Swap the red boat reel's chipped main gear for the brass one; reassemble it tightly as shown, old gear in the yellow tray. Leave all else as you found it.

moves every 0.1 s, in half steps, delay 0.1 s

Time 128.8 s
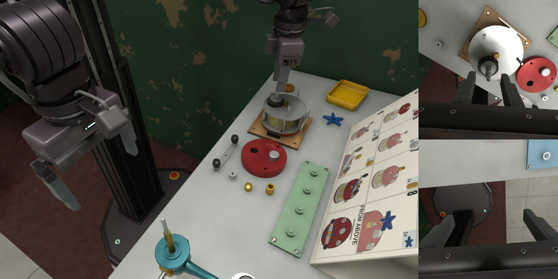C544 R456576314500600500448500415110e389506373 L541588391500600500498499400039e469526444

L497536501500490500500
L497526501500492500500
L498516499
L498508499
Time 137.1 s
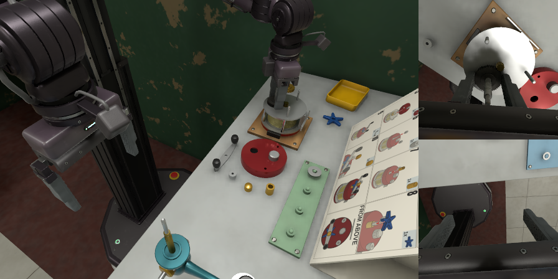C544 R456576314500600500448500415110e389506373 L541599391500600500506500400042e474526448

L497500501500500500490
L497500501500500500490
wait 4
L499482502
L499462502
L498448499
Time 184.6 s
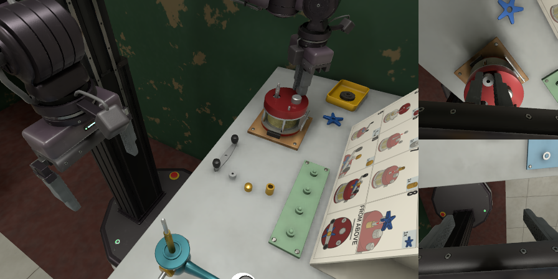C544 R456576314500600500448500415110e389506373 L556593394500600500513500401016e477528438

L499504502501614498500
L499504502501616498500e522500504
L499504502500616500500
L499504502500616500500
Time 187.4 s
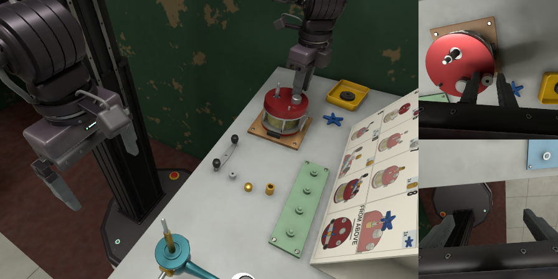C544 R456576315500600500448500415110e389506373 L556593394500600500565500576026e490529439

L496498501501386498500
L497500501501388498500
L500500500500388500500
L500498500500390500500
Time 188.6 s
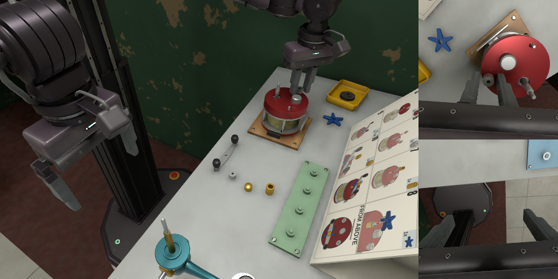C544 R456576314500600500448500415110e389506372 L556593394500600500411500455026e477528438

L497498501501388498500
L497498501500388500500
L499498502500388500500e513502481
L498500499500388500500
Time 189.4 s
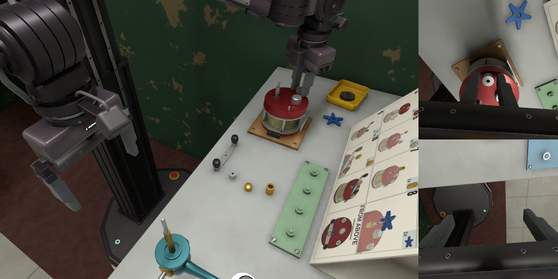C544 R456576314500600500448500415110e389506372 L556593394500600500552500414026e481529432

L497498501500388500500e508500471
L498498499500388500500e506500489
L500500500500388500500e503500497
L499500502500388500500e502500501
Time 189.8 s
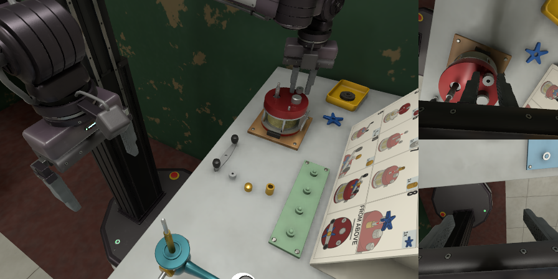C544 R456576314500600500448500415110e389506372 L556593394500600500599500485026e483528427

L499498502500388500500e501500504
L497498501500388500500e500500500
L497498501500388500500e500500500
L498498499500388500500e500502500
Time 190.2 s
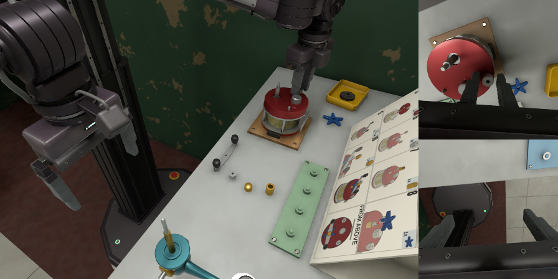C544 R456576315500600500448500415110e389506372 L556593394500600500575500566026e483528427

L497498501500394500474e501502498
L499498502500434500500
Le498500499
hold
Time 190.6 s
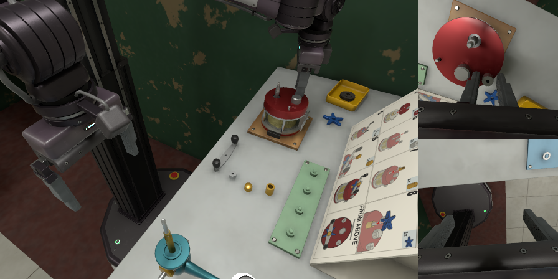C544 R456576314500600500448500415110e389506372 L556593394500600500523500597021e484528426

hold
hold
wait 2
L499500502501548498500
L499500502501596498500
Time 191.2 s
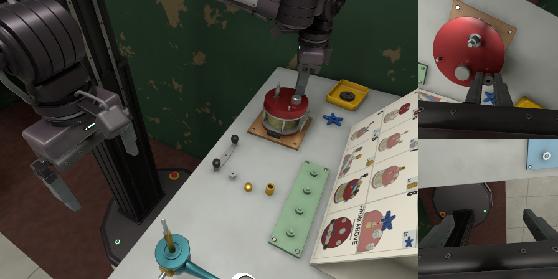C544 R456576314500600500448500415110e389506372 L556593394500600500529500596016e483528428

L499500502500612500500
L499500502500614500500
L499500502500614500500
L499500502500616500500
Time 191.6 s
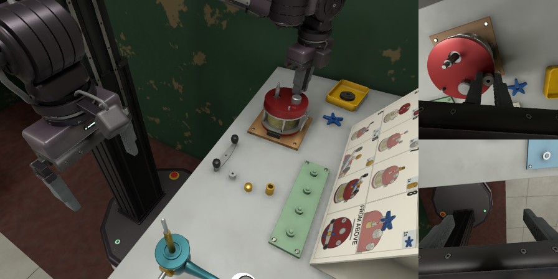C544 R456576315500600500448500415110e389506372 L556593394500600500586500551016e481528432

L499500502500616500500
L499500502500614500500
L499500502500614500500
L499500502500614500500
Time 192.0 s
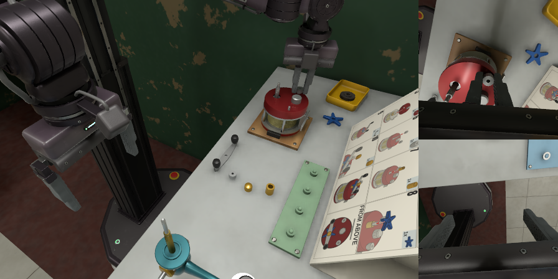C544 R456576314500600500448500415110e389506372 L556593394500600500594500466016e478528436

L499500502500614500500
L499500502500612500500
L499500502501612498500
L499500502500612500500
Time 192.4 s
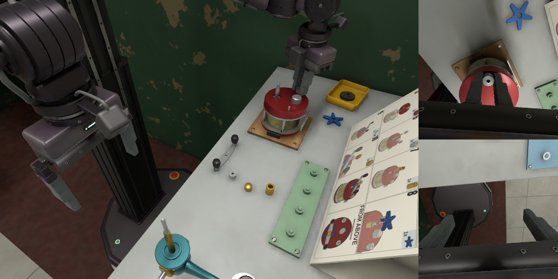C544 R456576314500600500448500415110e389506372 L556593394500600500534500406016e477528438

L499500502500612500500
L499500502500612500500
L499500502500612500500
L499500502500614500500e523502502
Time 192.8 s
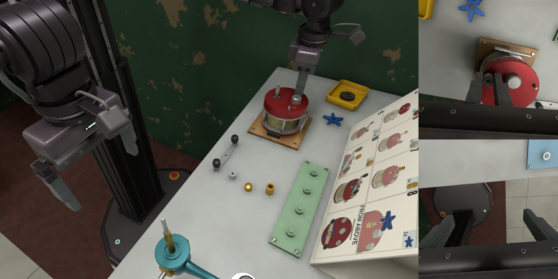C544 R456576314500600500448500415110e389506372 L556593394500600500440500420016e479528438

L499500502500614500500
L499500502500612500500
L499500502500610500500
L500500500500612500500
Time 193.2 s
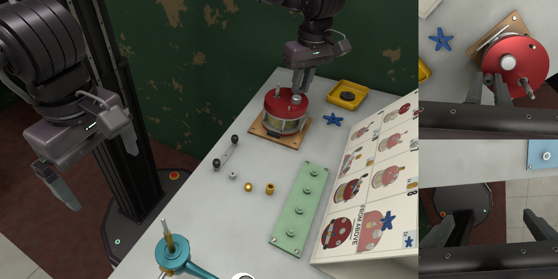C544 R456576314500600500448500415110e389506372 L556593394500600500401500484016e483528438

L499500502500612500500
L499500502500612500500e532500511
L499500502501612498500e516500510
L499502502500612500500e502502505
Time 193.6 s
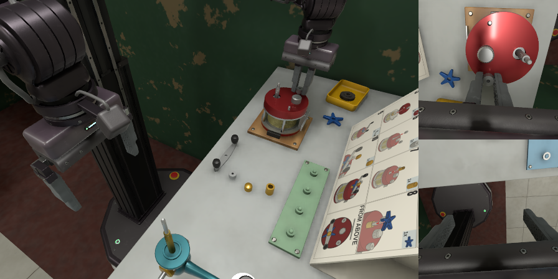C544 R456576314500600500448500415110e389506372 L556593394500600500432500574016e490528439

L499502502500612500500e502500505
L499502502500614500500e504500506
L499502502500614500500e499502502
L499502502500612500500e501500504
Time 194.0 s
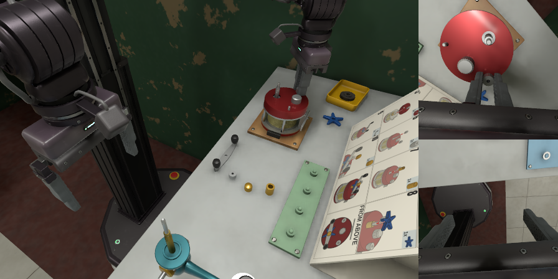C544 R456576314500600500448500415110e389506372 L556593394500600500502500600016e491528440

L499502502500612500500e502500505
L499502502500604500510e510500508
L499502502500564500500
L499502502500522500500
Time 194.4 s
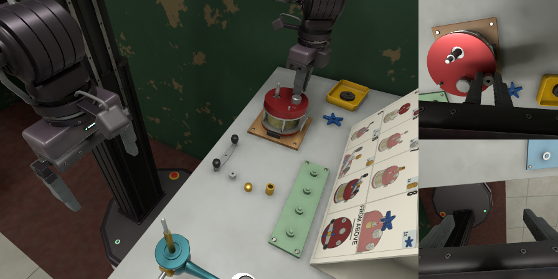C544 R456576314500600500448500415110e389506372 L556593394500600500580500560016e492528440

hold
hold
hold
hold
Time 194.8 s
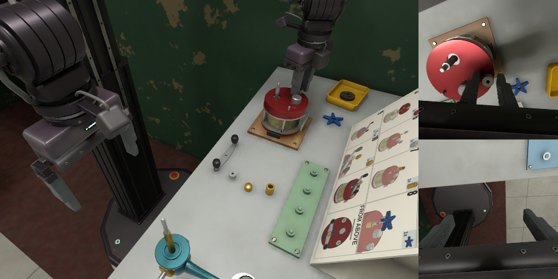C544 R456576314500600500448500415110e389506372 L556594394500600500583500556026e493528441

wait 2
L498498499
L498498499
L498498499
L498498499
L498498499
hold
L498498499500492500500
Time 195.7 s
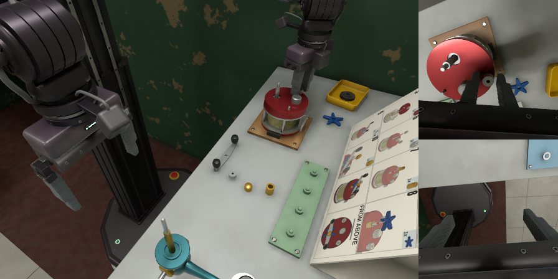C544 R456576315500600500448500415110e389506373 L556593394500600500582500557026e492528440

L498498499500452500500
L497500501500408500500
L497500501500390500500
L497498501501388498500
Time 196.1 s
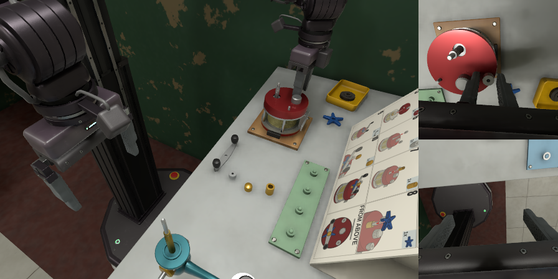C544 R456576315500600500448500415110e389506373 L556593394500600500556500583026e489529439

L497498501501388498500
L497498501500388500500
L498498499500388500500
L500498500501388498500
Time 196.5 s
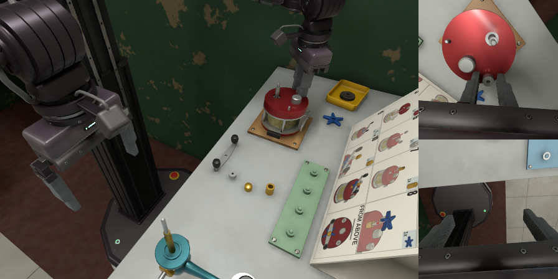C544 R456576315500600500448500415110e389506372 L555593394499600500472500596026e482529438

L497500501501388498500
L497500501500388500500
L500498500500388500500
L500498500501388498500
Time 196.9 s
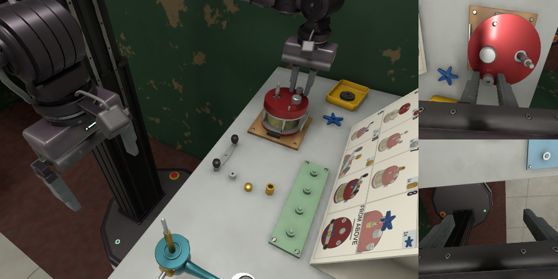C544 R456576315500600500448500415110e389506372 L556593394500600500405500530026e478528438

L497500501501388498500
L497500501500388500500
L500498500500386500500
L500498500500388500500
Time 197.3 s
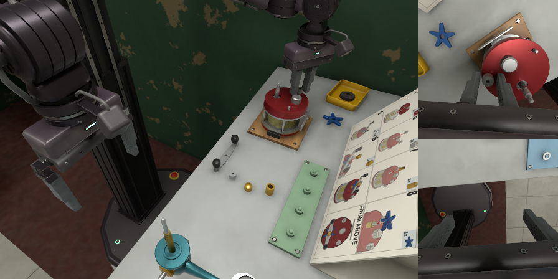C544 R456576314500600500448500415110e389506372 L556593394500600500416500446026e478528438

L497498501500388500500
L497500501500388500500
L497500501500388500500e514502479
L499498502500388500500
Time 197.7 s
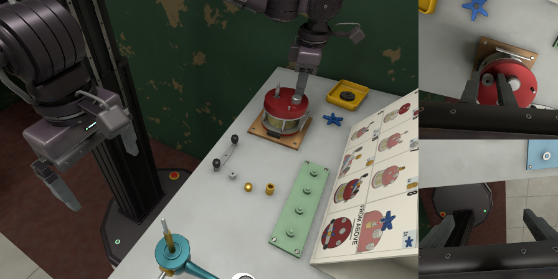C544 R456576314500600500448500415110e389506372 L556593394500600500477500403026e478528436

L498498499500388500500
L499500502500388500500
L497498501500386500500
L497498501502386501500
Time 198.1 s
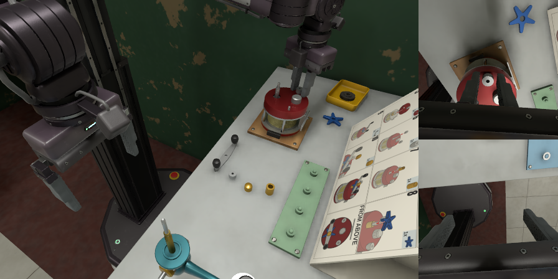C544 R456576314500600500448500415110e389506372 L556593394500600499560499420026e481529430

L497500501502388501500e511500487
L500500500500388500500e503500499
L499498502500388500500e499500502
L497498501500388500500e500500500
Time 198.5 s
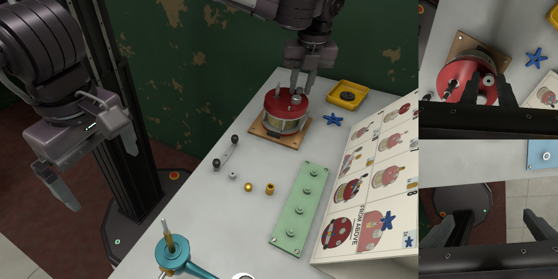C544 R456576314500600500448500415110e389506372 L556593394500600500600500496026e483528426

L497500501500388500500e501500498
L500500500500386500500e500502500
L500498500500386500500e500500500
L497498501500396500474e498500499
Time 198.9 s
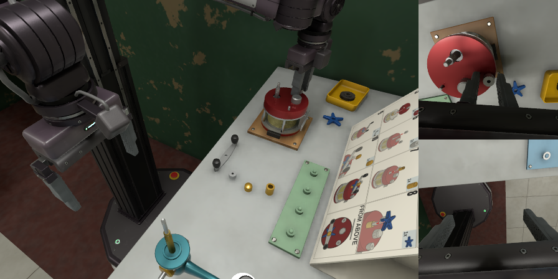C544 R456576314500600500448500415110e389506372 L556593394500600500567500574026e483528426

L497498501500436500500
L499498502500478500500
hold
hold
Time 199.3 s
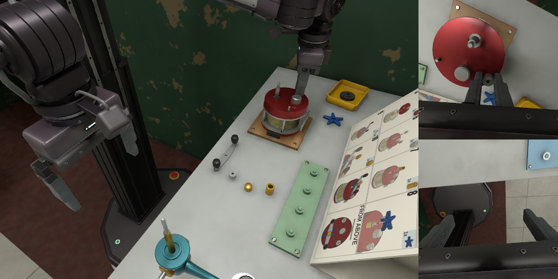C544 R456576314500600500448500415110e389506372 L556593394500600500523500597017e483528426

hold
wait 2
L500500500501548498500
L500500500499594497500
L500500500500610500500
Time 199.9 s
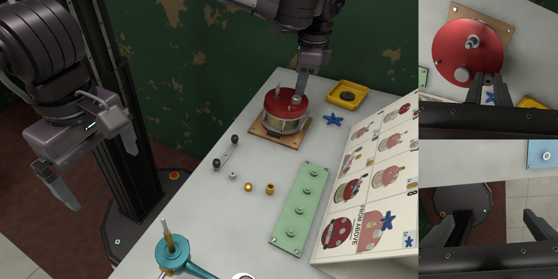C544 R456576314500600500448500415110e389506372 L556593394500600500537500593016e483528427

L498500499500610500500
L498500499500610500500
L498500499500610500500
L498500499500608500500
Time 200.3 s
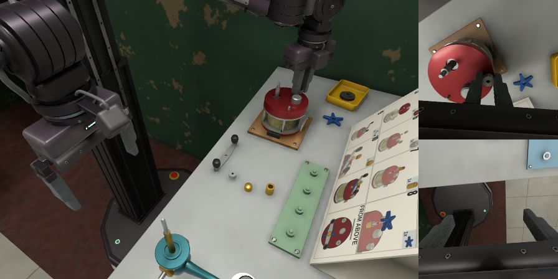C544 R456576315500600500448500415110e389506372 L556593394500600500595500533016e480528433

L498500499500608500500
L498500499500610500500
L498500499500610500500
L498500499500610500500
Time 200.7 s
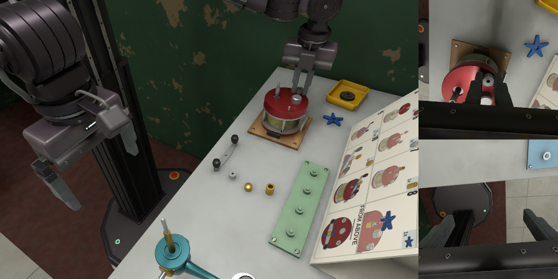C544 R456576315500600500448500415110e389506372 L556593394500600500581500441016e478528437

L498500499500608500500
L498500499500608500500
L498500499500610500500
L498500499500610500500
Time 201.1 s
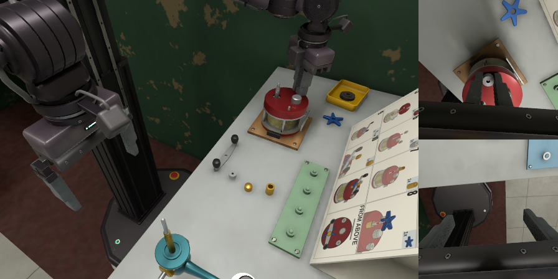C544 R456576315500600500448500415110e389506372 L556593394500600500521500402016e478528438

L498500499500608500500
L498500499500610500500
L498500499500610500500
L498500499500610500500e523504500
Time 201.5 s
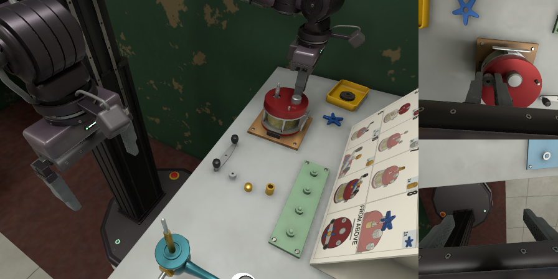C544 R456576315500600500448500415110e389506372 L556593394500600500440500420016e479528439

L498500499500610500500
L498500499500610500500
L498500499500608500500
L498500499500608500500
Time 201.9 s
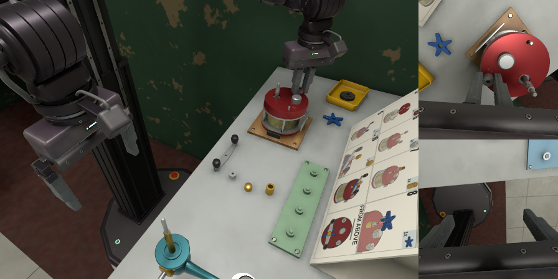C544 R456576315500600500448500415110e389506372 L556593394500600500400500504016e486529439

L498500499500610500500
L498500499500610500500e526498509
L498500499500610500500e513498507
L498500499500610500500e505500504
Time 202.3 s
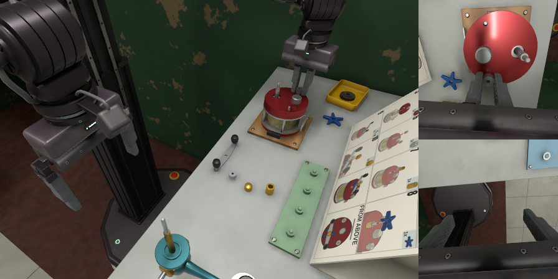C544 R456576315500600500448500415110e389506372 L556593394500600500437500577016e491528440

L500500500500604500500e499502502
L500500500500564500500
L500500500500522500500
hold
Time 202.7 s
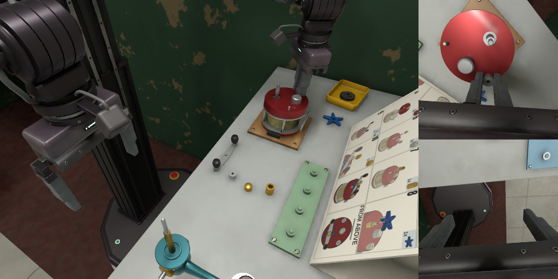C544 R456576315500600500448500415110e389506372 L555593394500600500490500599016e491528440

hold
L500500500498550499500e500502506
L500500500498590499510e498502506
L498500499501564498500
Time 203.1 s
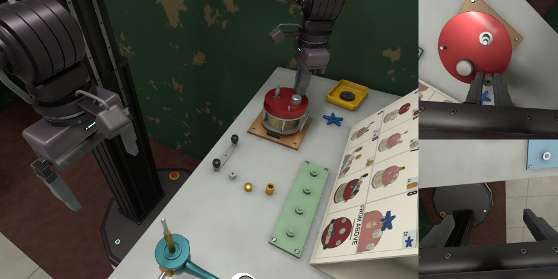C544 R456576314500600500448500415110e389506372 L556593394500600500507500600016e491528440

L498500499500524500500
hold
hold
hold
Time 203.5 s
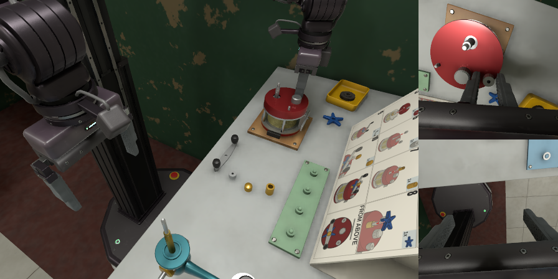C544 R456576314500600500448500415110e389506372 L556594394499600500535500594025e492528440

hold
hold
L500486500501486498500e477504481
L500472500501472498500e458504464
L496464501500460500500
